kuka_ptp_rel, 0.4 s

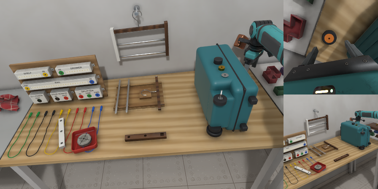R joints 30 25 74 0 81 -50, 792 -428 889, 0 1 -100, -33 94 1, 88. Camera 160 393 1570, 72 -22 -66, -39 -91 -12

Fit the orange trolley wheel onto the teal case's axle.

PTP_REL {A1 0.15, A2 0.97, A3 2.39, A4 0.00, A5 -3.37, A6 -0.17}
